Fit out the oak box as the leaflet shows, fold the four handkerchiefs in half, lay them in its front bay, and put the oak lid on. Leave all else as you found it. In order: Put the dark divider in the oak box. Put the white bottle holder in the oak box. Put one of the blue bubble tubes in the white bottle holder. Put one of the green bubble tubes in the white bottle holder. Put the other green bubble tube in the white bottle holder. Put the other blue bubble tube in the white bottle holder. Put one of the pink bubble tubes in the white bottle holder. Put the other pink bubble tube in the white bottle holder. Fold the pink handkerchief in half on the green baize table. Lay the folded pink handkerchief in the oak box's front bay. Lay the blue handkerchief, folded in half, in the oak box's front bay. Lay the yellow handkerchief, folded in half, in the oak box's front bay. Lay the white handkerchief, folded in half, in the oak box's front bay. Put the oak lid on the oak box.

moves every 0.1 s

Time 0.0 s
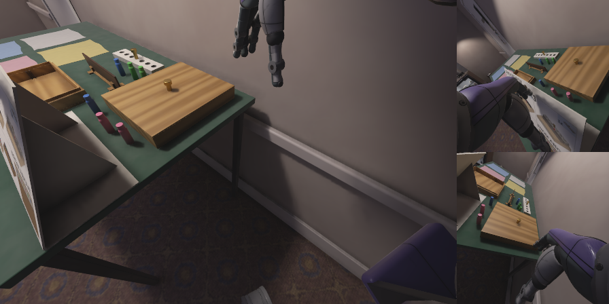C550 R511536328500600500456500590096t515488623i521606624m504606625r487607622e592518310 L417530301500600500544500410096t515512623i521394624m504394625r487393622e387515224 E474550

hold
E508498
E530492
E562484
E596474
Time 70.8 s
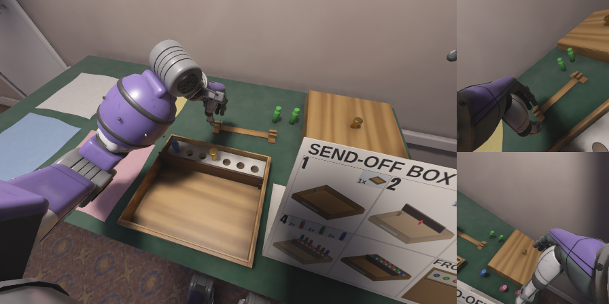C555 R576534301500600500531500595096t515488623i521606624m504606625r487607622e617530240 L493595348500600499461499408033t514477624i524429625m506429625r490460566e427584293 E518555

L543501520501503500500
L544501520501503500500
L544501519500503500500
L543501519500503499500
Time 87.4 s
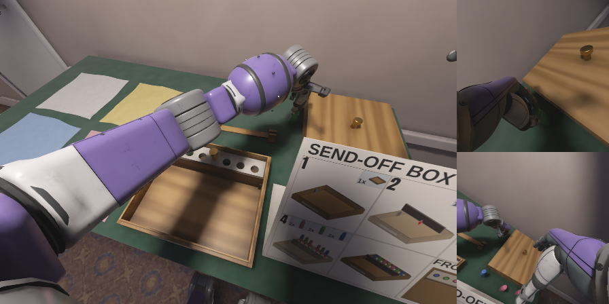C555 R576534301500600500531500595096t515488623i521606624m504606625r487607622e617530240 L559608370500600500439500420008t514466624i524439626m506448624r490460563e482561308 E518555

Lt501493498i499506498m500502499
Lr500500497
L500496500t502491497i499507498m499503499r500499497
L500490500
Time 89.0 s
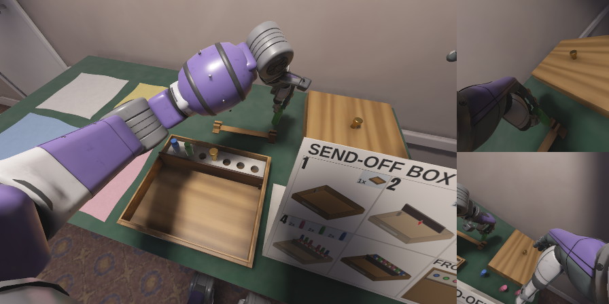C555 R576534301499600500531500595096t515488623i521606624m504606625r487607622e617530240 L535592352500600500439501420004t514465624i525439626m506452623r490457556e455568311 E518555

L461499472
L461499472
L463499469
L468500466
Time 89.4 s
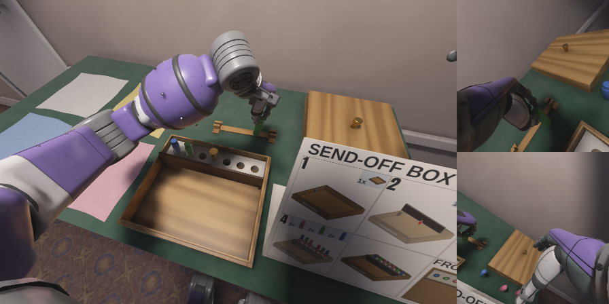C555 R576534301499600500531500595096t515488623i521606624m504606625r487607622e617530240 L519591340500600501439500421004t514465624i525439626m506452623r490457556e438572307 E518555

L472500463
L478500461e475503490
L483500463
L487501468
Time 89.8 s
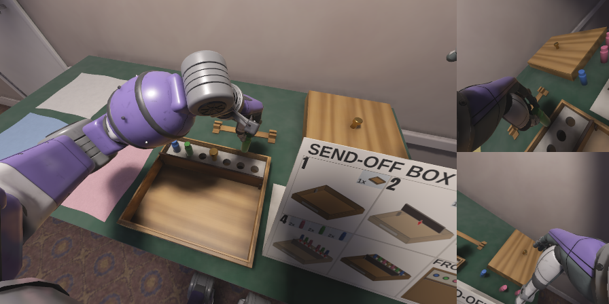C555 R576534301500600500531500595096t515488623i521606624m504606625r487607622e617530240 L511591326500600501439500421004t514465624i525439626m506452623r490457556e428574303 E518555

L491504476t504491498
L494509485
L497513492
L499516497
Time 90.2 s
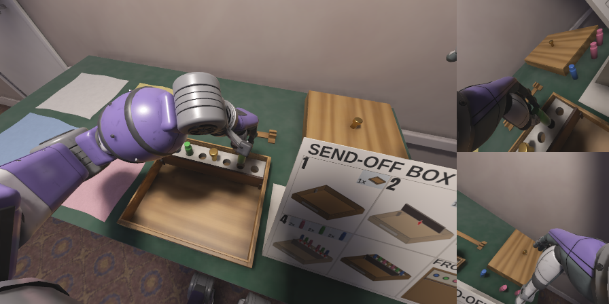C555 R576534301500600500531500595096t515488623i521606624m504606625r487607622e617530240 L508595319500600500439500421004t515465624i525439626m506452623r490457556e424576299 E518555

L500514500
L500513500
L500509500
L500505500
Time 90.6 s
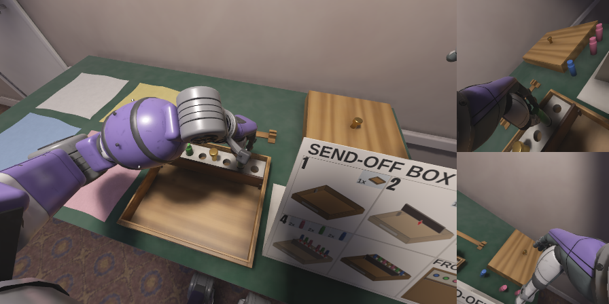C555 R576534301500600500531500595096t515488623i521606624m504606625r487607622e617530240 L508599319500600500439500421004t515465624i525439626m506452623r490457556e423578297 E518555

hold
hold
hold
L499500502500500498500
L498501503500500496500
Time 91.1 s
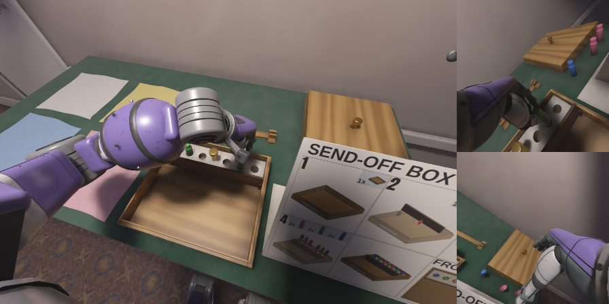C555 R576534301500600500531500595096t515488623i521606624m504606625r487607622e617530240 L508600319501600500439501421004t515465624i525439626m506452623r490457556e422578296 E518555

L498503502
L499505501
L500507500
L500508500
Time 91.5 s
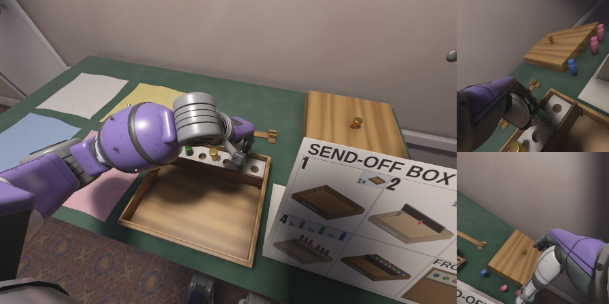C555 R576534301500600500531500595096t515488623i521606624m504606625r487607622e617530240 L508602320503600500439502421004t515465624i525439626m506452623r490457556e420579295 E518555

L500507500
L500507500
L500507500
L500507500
